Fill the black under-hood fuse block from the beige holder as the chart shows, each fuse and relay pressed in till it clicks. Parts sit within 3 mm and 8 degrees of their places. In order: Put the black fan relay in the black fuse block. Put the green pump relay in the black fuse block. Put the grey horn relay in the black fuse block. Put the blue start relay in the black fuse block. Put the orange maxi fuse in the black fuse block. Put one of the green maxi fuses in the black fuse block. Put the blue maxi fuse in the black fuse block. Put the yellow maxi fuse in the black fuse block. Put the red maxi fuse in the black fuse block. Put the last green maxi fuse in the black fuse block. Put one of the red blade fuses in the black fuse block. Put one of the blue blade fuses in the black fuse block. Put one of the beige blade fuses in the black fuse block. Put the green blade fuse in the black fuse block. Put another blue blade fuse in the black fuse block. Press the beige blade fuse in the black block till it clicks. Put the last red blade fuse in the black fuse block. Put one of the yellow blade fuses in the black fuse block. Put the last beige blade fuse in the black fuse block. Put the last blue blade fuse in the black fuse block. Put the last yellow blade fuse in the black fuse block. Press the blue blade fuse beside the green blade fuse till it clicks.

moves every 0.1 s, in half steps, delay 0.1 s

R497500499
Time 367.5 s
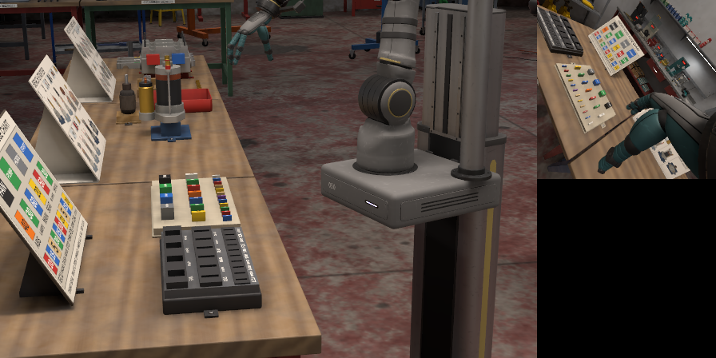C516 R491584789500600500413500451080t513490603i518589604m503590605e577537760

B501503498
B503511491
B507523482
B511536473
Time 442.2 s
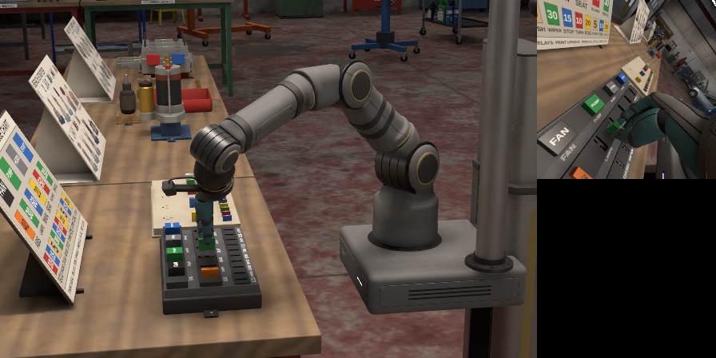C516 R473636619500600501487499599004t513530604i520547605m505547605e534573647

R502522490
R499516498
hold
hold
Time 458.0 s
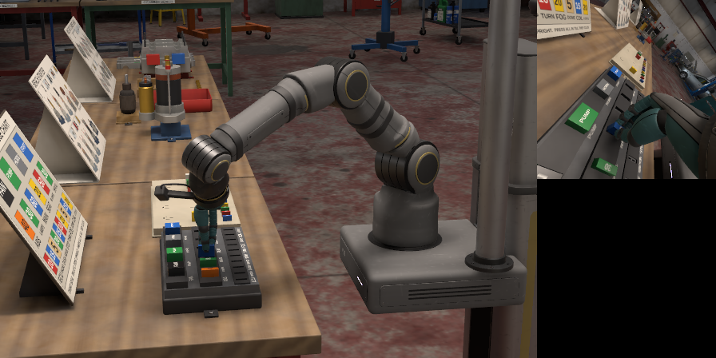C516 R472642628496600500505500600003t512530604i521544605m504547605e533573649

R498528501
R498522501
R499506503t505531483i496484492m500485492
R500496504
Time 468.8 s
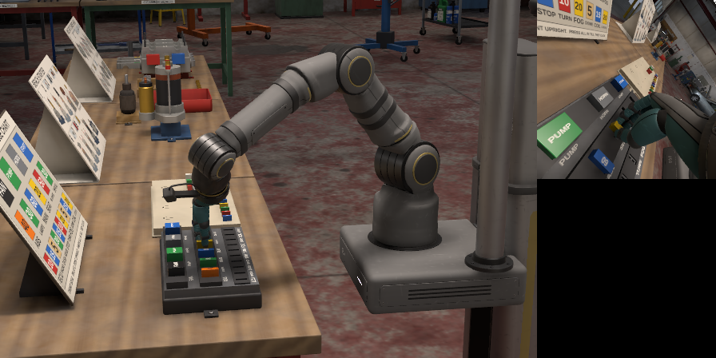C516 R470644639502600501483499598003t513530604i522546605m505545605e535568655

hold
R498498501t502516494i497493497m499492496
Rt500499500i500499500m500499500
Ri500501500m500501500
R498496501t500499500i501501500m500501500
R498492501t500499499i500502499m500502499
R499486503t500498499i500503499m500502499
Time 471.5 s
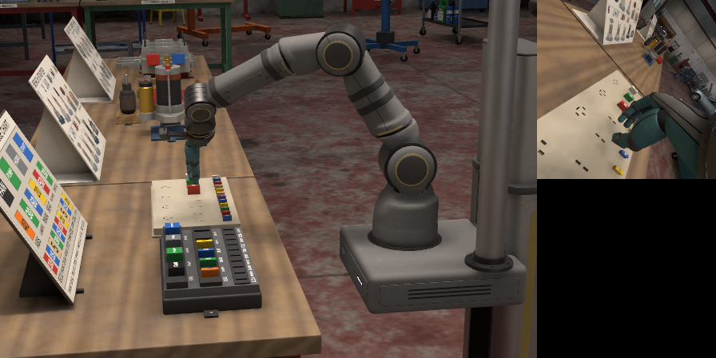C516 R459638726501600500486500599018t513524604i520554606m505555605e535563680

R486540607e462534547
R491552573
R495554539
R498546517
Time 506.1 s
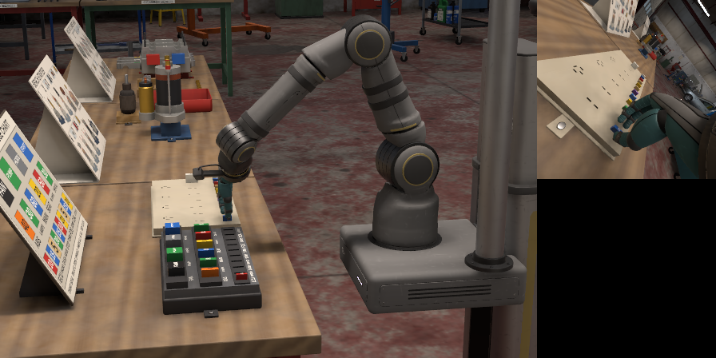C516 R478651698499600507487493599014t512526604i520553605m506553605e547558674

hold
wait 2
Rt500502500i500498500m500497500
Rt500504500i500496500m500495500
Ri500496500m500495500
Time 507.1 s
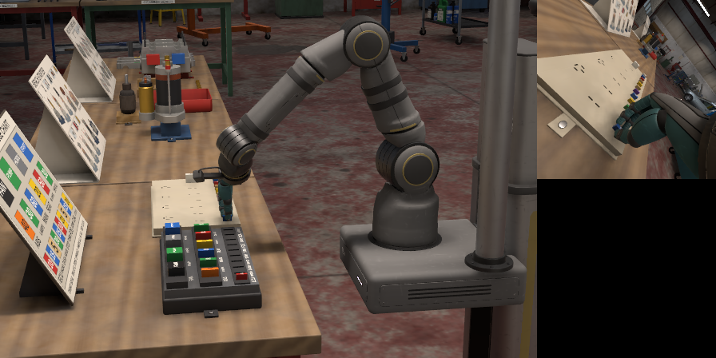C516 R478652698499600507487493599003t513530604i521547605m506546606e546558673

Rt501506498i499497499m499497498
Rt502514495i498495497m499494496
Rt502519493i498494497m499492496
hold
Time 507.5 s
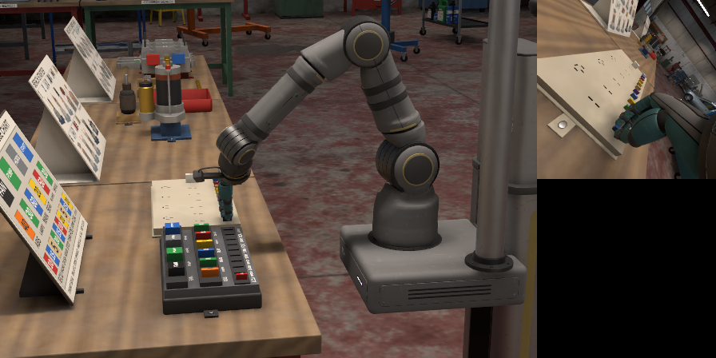C516 R478652698499600507487493599001t513531604i520545605m505544605e546558673

Ri498493497m499491495
hold
hold
R500490500
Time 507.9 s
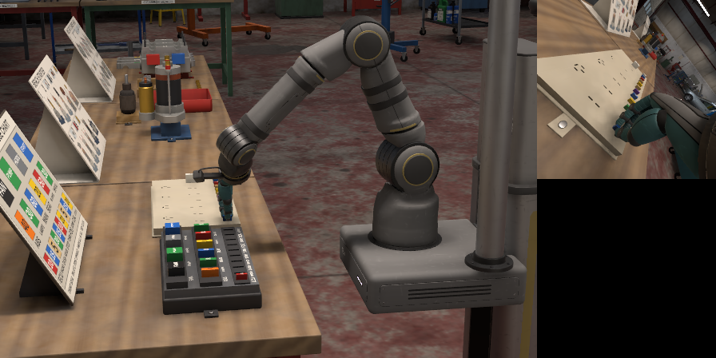C516 R478652698499600507487493599000t513532604i520545605m505544605e546558673

R500480500
R499458494
R501442484
R504432452500498500500
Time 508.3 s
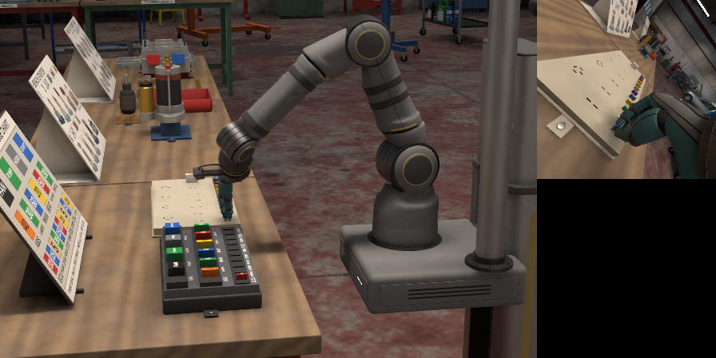C516 R478649698499600507487493599000t513532604i520545605m505544605e547557674

R510436420
R512452385500496500500
R515472361
R517488348499496498500
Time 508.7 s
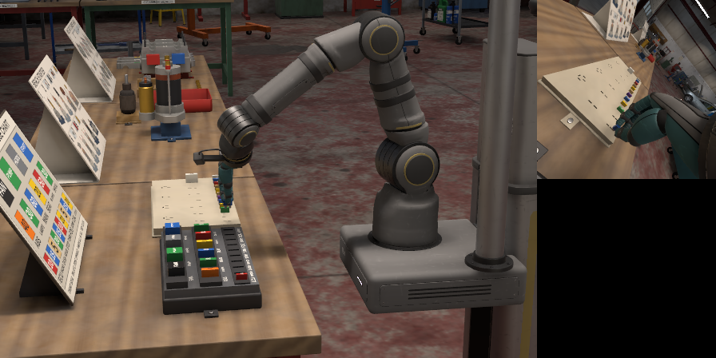C516 R479640689499600507486492599000t513532604i520545605m505544605e553556674

R519496343
R518500341499496498500
R518500341
R518500341500496500500
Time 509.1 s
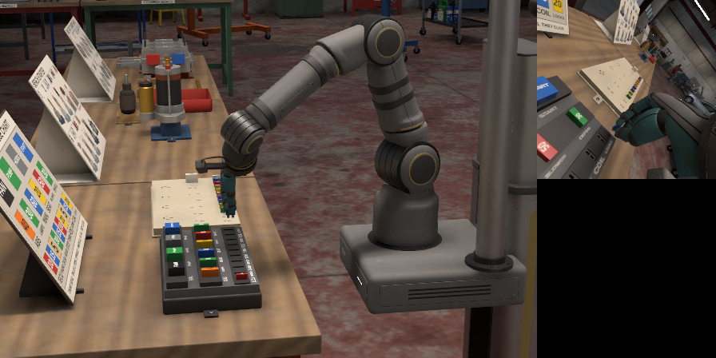C516 R481638665499600507484493598000t513532604i520545605m505544605e550557669

R518500341
R520500340
R518500341497496499500
R519502348t500516493m499492496
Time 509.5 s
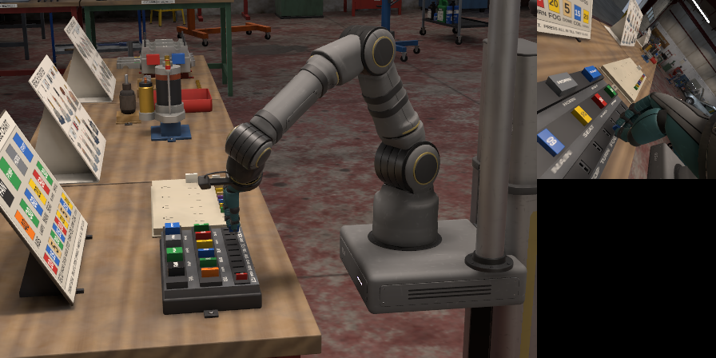C516 R484638641499600508482492598000t513532604i520545605m505544605e545561660

R518504357
R515510379500498500500
R511518406500498500500
R507524440
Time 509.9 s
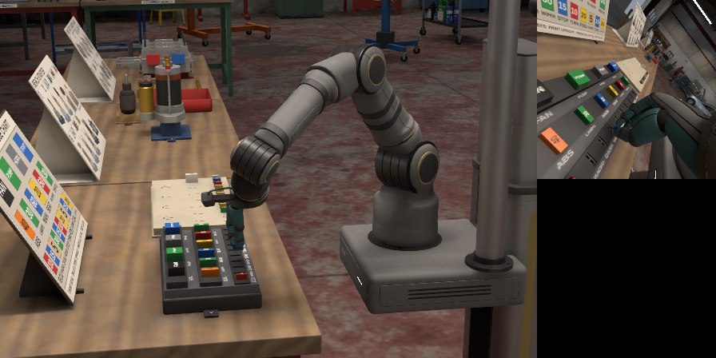C516 R487638618499600507481493598000t512532604i520545605m505544605e540568649

R504528469
R501522488
R499516498
hold
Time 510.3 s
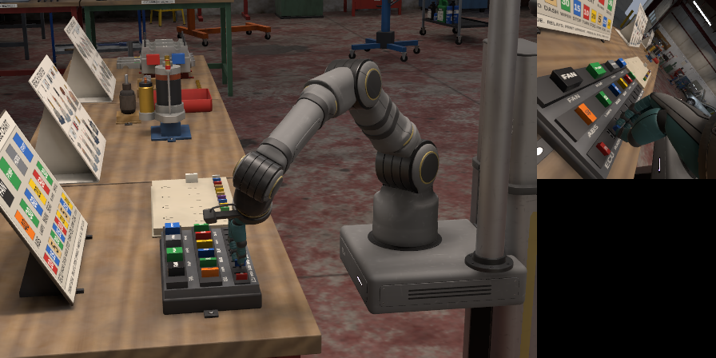C516 R487642611499600508480492598000t512532604i520545605m505544605e538573643

hold
hold
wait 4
R500500500500502500500
R500502500500504500500
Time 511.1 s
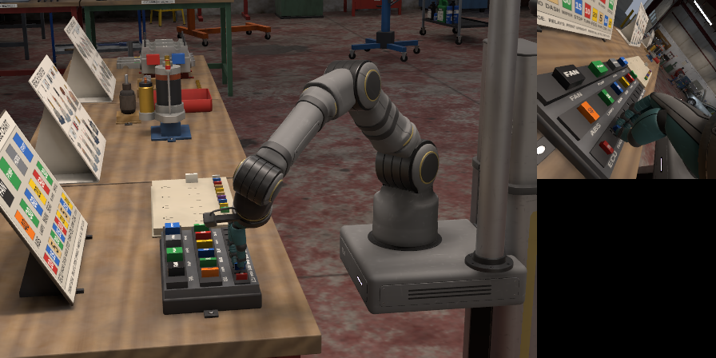C516 R487643611499600507480493598000t512532604i520545605m505544605e538573643

R498506501
R498506501
R498506501
hold
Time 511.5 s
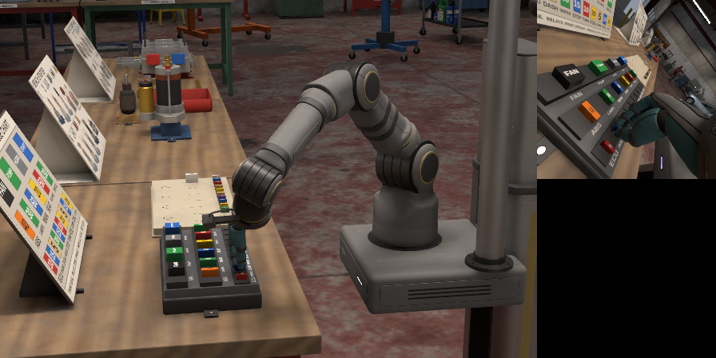C516 R487644610499600507482492598000t512532604i520545605m505544605e537574643

hold
hold
R499504503
R499508503
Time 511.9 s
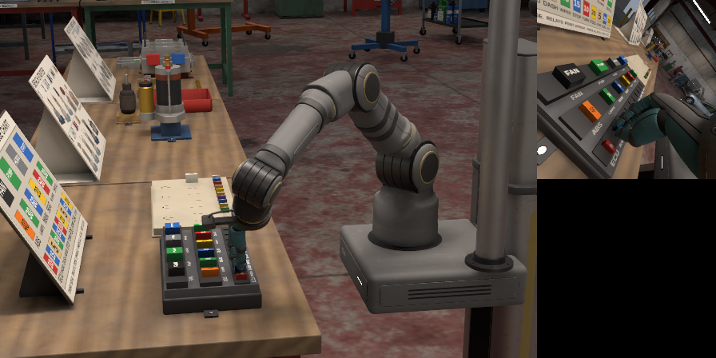C516 R487644610499600507482492598000t512532604i520545605m505544605e537574643

R499512503
R498514501
R498516501
R498518501
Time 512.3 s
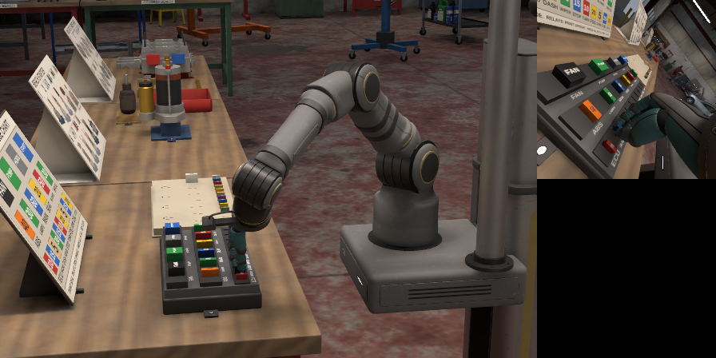C516 R487645610499600507482492598000t512532604i520545605m505544605e537574643

hold
hold
R498506501
R499496503
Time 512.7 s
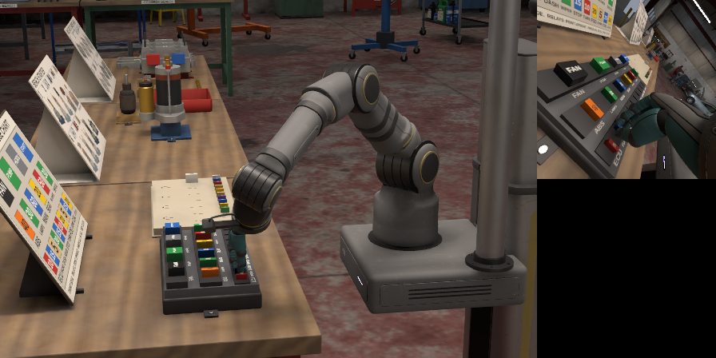C516 R487646610498600507482493598000t512533603i520546605m505545605e537574642

R499494503
hold
Rt501515494m499490495
hold
hold
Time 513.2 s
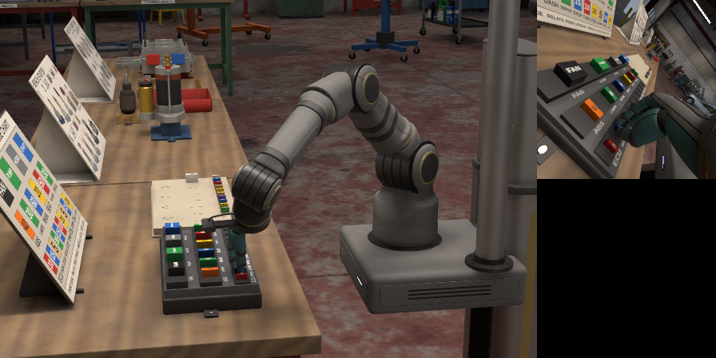C516 R487646610499600507482492598000t512533603i520546605m505545606e537574642

Rt501508498i499496499m500495498
R498498501t500501500i500501500m501500500
Rt500499500m501501500
R498496501i500502500m500502500
R499492503t500498499i500502499m500502499
R500486504t500498500i500503500m500503500
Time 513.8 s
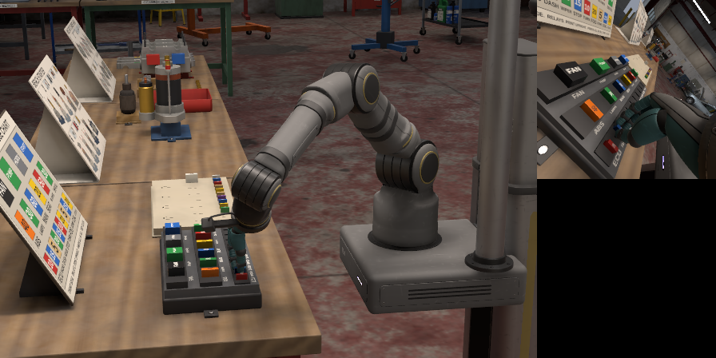C516 R487645610499600507482492598004t511530604i520547605m505546606e537574642

R498478517t500496500i500504500m500504500
R495474534t500497500m500505500
R492476565t501498500
R489482594i500501500
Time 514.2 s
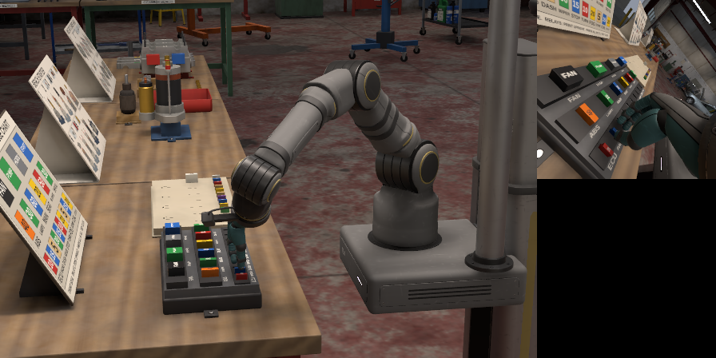C516 R487643612499600507482493598011t511527604i520551605m505551606e538573644

R485490621500502500500t501499501
R484494637
R483498647
R484498653500502500500i500501500
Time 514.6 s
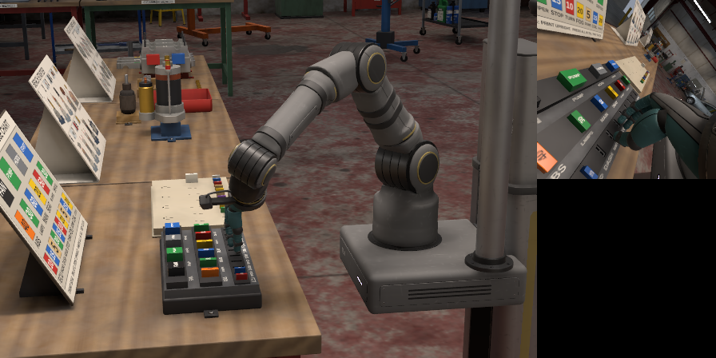C516 R485641627498600507482493598014t512526604i520552605m505553606e541565653

R482498654
R482498654
R482498654502502499500
R482500654
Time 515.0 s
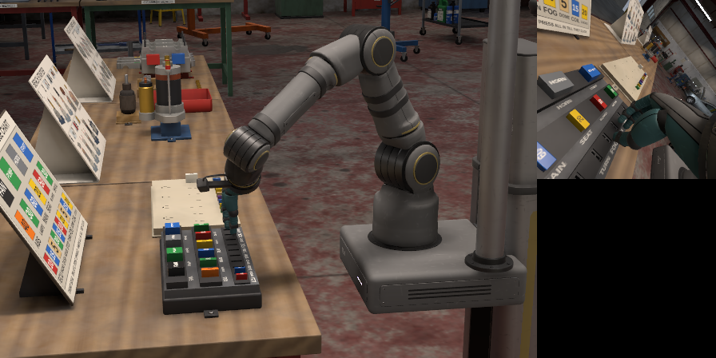C516 R482641650498600507483493598014t512526605i520553605m505553606e547559663

R482500654
R482500654500502500500
R482498654
R483498652500502500500
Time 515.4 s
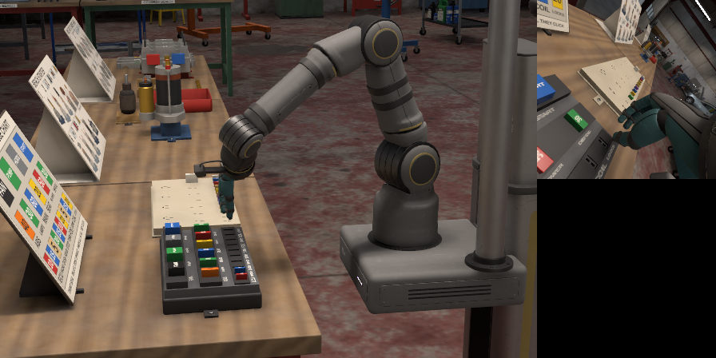C516 R480641673499600507484493598014t512526605i520553605m505553606e550557670

R483500652
R483500652501502502500
R482500654501502502500
R482500654
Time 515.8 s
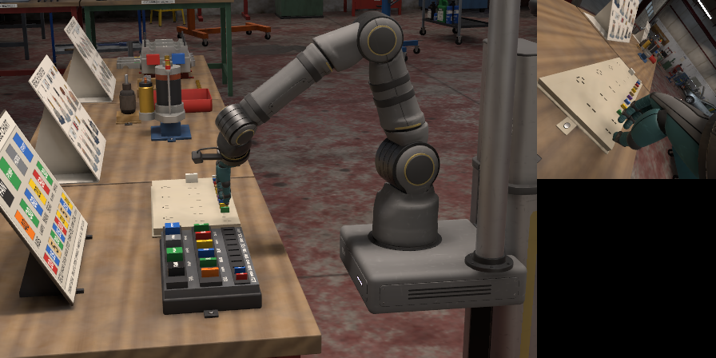C516 R477641696499600507485493599014t512526605i520553605m505553606e552556674

R482498654500502500500
R481500652
R483510647
R483520635503502501500
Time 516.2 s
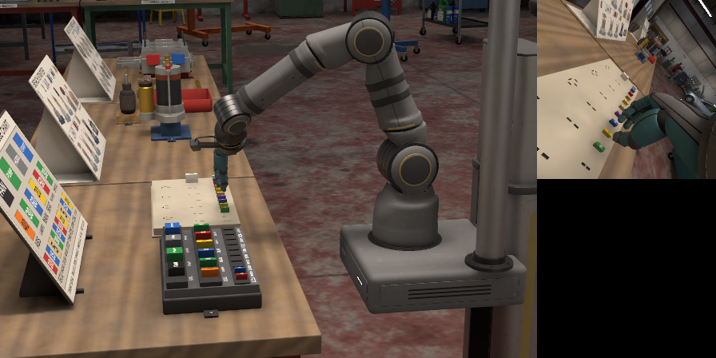C516 R475641720499600506486494599014t512526605i520553605m505553606e548557678

R488538606e451522528
R491550573
R494552539
R496546518
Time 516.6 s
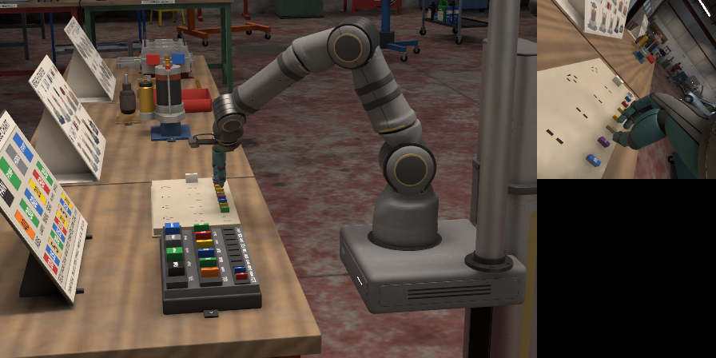C516 R473645738499600507487493599014t512526605i520553605m505553606e541560682

R498532505
hold
R500508500
hold
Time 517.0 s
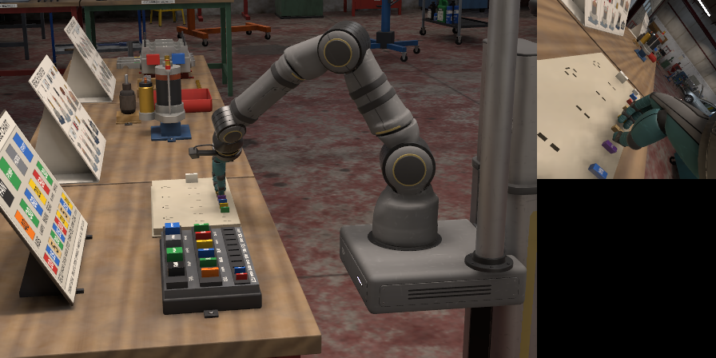C516 R472651740499600508487492599014t512526605i520553605m505553606e537562683

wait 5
R499500498
hold
hold
hold
hold
Rt500506500i500496501m501494500
hold
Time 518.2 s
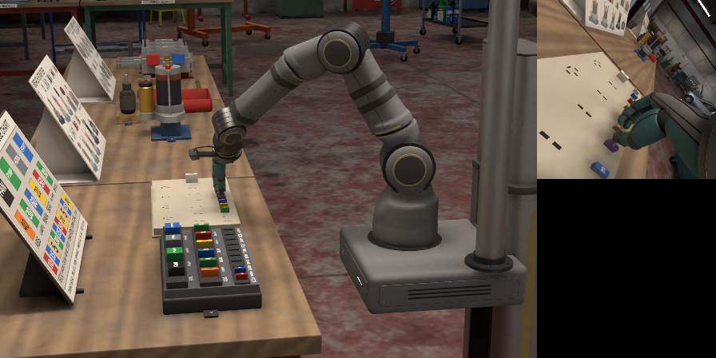C516 R472651740499600508487492599014t512526605i520553605m505553606e537562683

Rt500506500i500495500m500494500
Rt500506499i500493499m500494499
Rt500506500i500493500m500494500
Rt500502499i500498499m500498499
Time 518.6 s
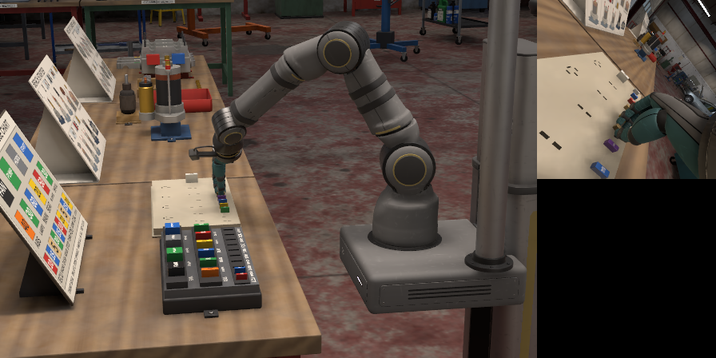C516 R472651740499600508487492599003t512531605i520548606m506546606e537562683

Rt501509496i499497498m499496497
Rt502516493i498495496m499494495
Rt503520492i498493497m499492495
Rt502518493i498492497
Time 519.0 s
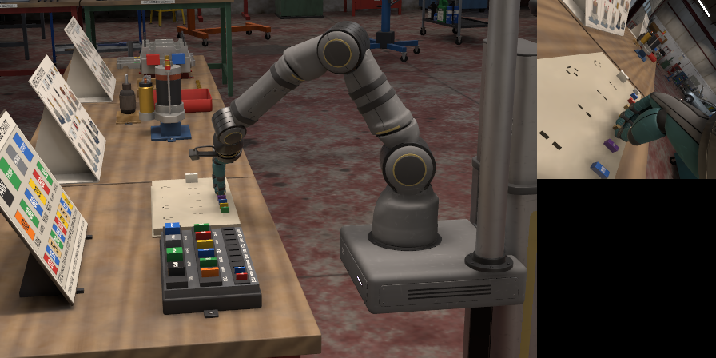C516 R472651740499600508487492599001t512533604i520546605m506546605e537562683

Rt502517493m499491496
hold
hold
R500492500
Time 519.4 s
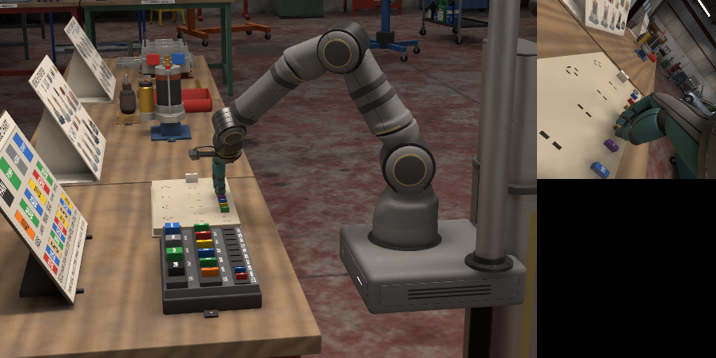C516 R472651740499600508487492599000t513533604i520547605m506546605e537562683

R500480500
R500460496
R501442484
R504432452
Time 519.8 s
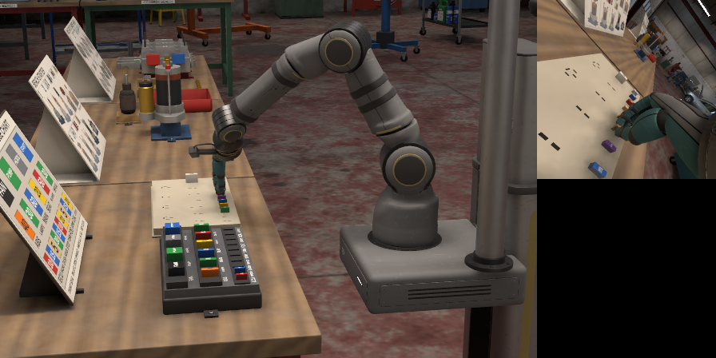C516 R472649739499600508487492599000t513533604i520547605m506546605e538561683

R509434418
R514452384
R517472365499498498500
R518488350
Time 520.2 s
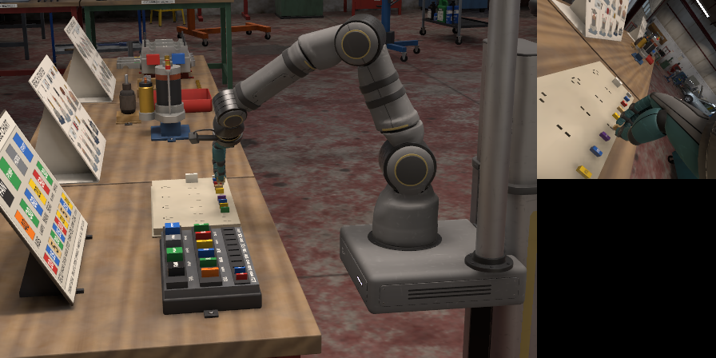C516 R473640730498600508487492599000t513533604i520547605m506546605e546558680

R520496345499498498500
R519498343
R520500340
R520500340500498500500
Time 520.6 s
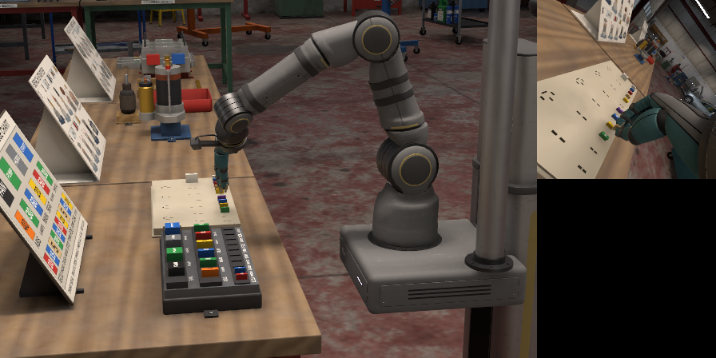C516 R476638707499600508485492599000t513533604i520547605m506546605e552556677

R520500340
R518500341
R519500343499498498500
R519502343
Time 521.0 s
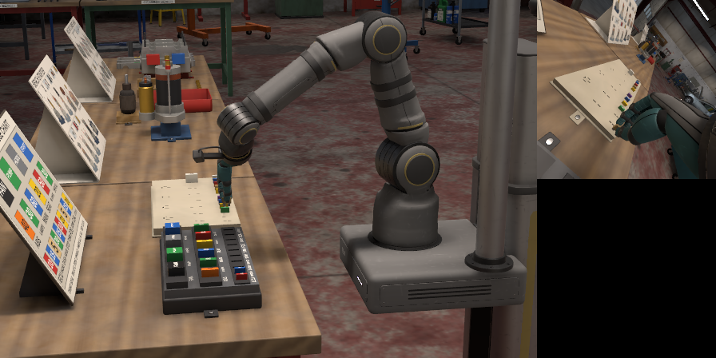C516 R479638683498600508485492598000t513533604i520547605m506546605e553556673

R519502343
R519500343
R519500343
R521500342497498499500
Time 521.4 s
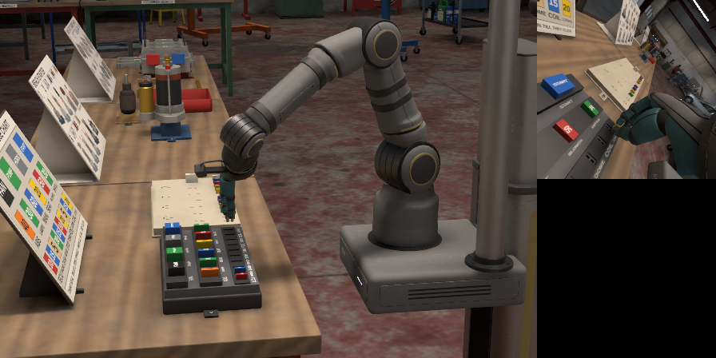C516 R481638659499600508484492598000t513533604i520547605m506546605e549558667

R519500343
R519502348
R518504357500498500500
R516512381500498500500
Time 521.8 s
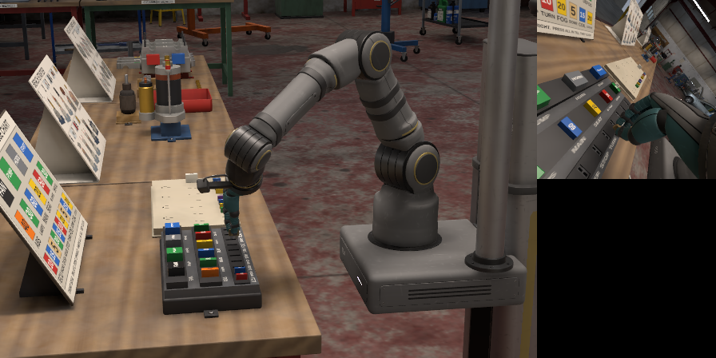C516 R484638635499600507483493598000t513533604i520547605m506546605e543563657

R511518406
R507524440
R504526469
R501522488
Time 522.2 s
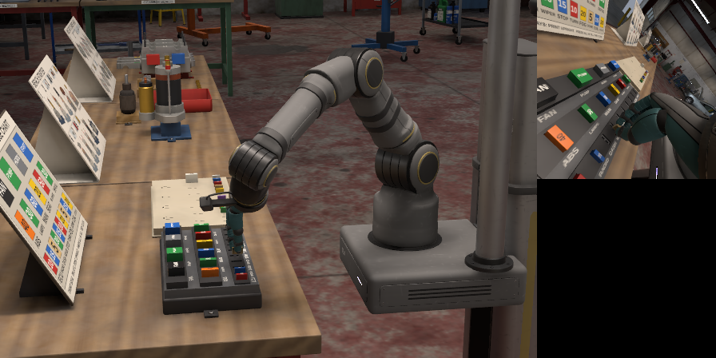C516 R486640618499600508483492598000t513533604i520547605m506546605e539569648

R499516498
hold
hold
hold
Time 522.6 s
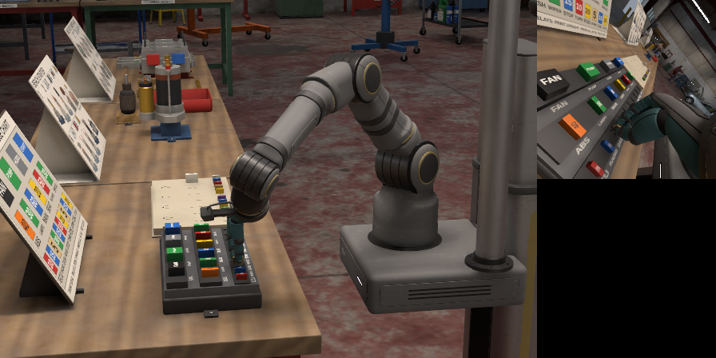C516 R486643617499600508482492598000t513534604i520547605m506546605e538571647

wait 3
R500498504
hold
hold
Rt502516494m499490495
hold
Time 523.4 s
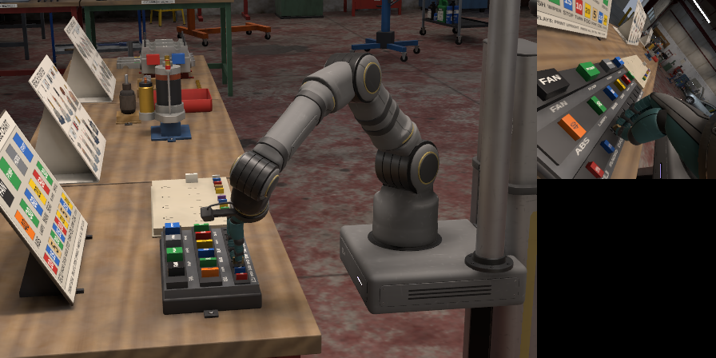C516 R486643617499600507482492598000t513534604i520547605m506546605e538570647

hold
hold
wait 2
R499502503498498496500
R499502503497498495500
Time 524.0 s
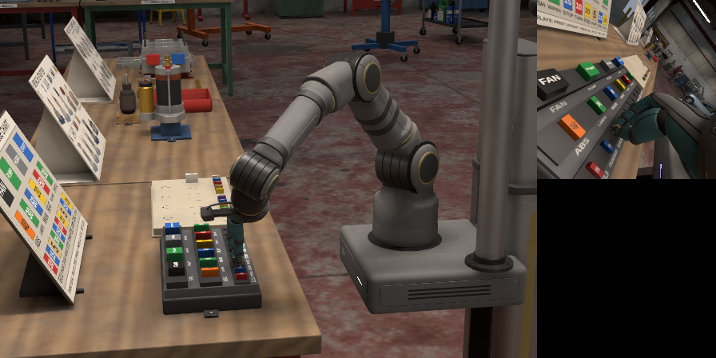C516 R486643617499600507482492598000t513533604i520546605m507545605e538570647

R497506504
R499506503
hold
R499504503
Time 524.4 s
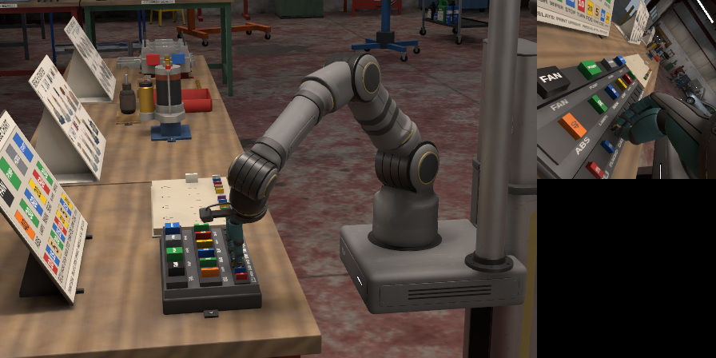C516 R486644617501600506481494598000t513533604i520546605m507545605e538570647

hold
hold
R498506501
R498508501t502517493i499493497m497490494
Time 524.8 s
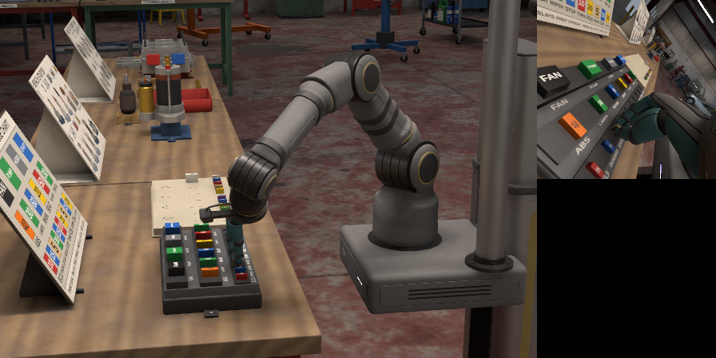C516 R486644617501600506481494598000t513533604i520546605m507545605e538570647

R500512500
R501514502
R501516502i498494498m500491496
R501518502
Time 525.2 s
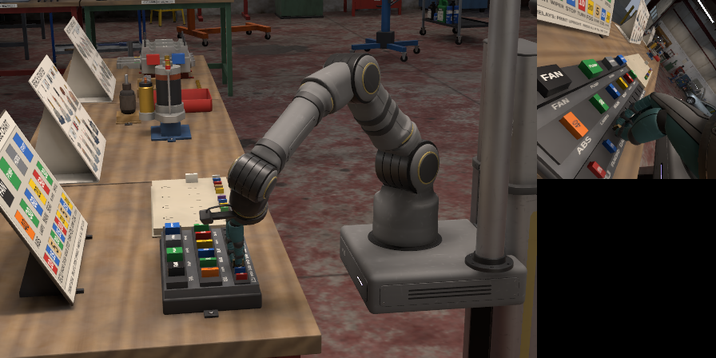C516 R486645617501600506481494598000t512533604i520546605m504545605e538571647

hold
hold
R498506501
R498498501
R498496501
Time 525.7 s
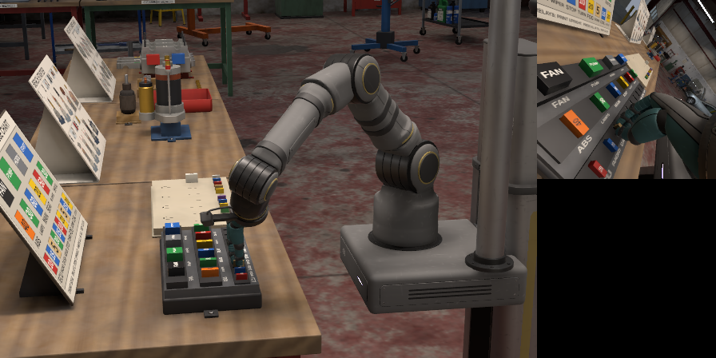C516 R487646617501600506481494598000t513534604i519547605m505545605e538571647

hold
hold
hold
R499498503
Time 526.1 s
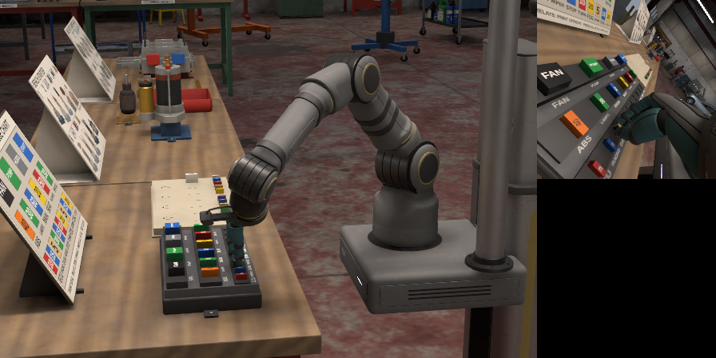C516 R486645617501600506481494598000t513534604i520547605m506546606e538571647

hold
R499498503
hold
hold
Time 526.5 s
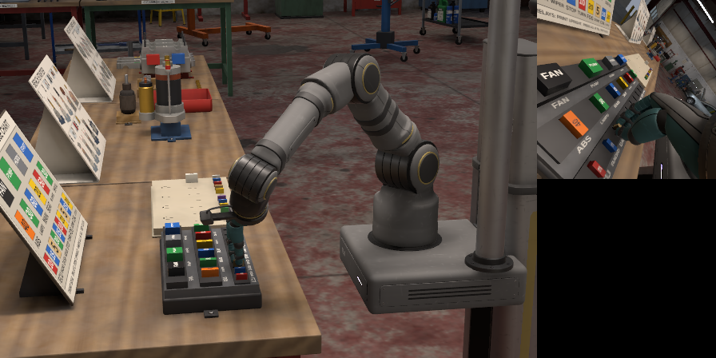C516 R486645617501600506481494598000t513534604i520547605m506546606e538571647

Rt501508497i500496498m499495497
Rt500499500i500499500m500499500
Ri500501500m500501500
R498498501t500499500i499502500m500502500
R498492501t500499500i500503500m500503500
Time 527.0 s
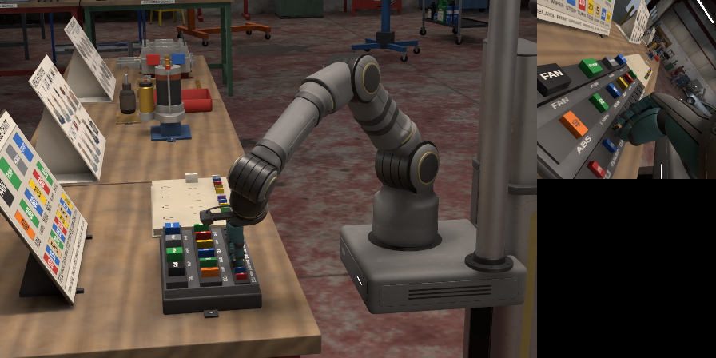C516 R486645617501600506481494598003t512531605i520547606m505546606e538571647

R497486504t500498500i500503500m500503500
R498480517t500495500i500504500m500505500
R496476536i500503500
R492478567
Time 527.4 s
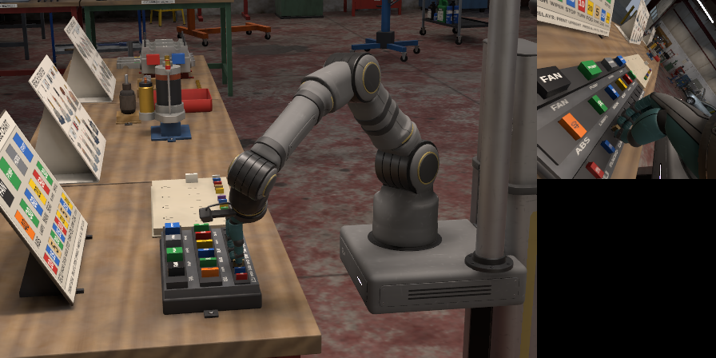C516 R486643617501600506481494598008t512529605i520551605m505550606e538570647

R489484594500502500500
R485490621
R485496639
R483498649500502500500
